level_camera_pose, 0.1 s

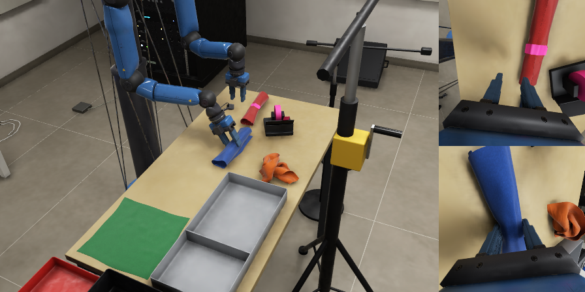R -7 1135 1506, 44 87 -23, 77 -49 -40, 44. L 22 1058 1754, -1 100 0, 89 1 -46, 40. Base. Camera 1165, -4 60 80, 100 6 0
R498784626544587477577451460044 L505765688499600500589501454040 B500500500

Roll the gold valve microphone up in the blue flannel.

R498784626547585476575447461037
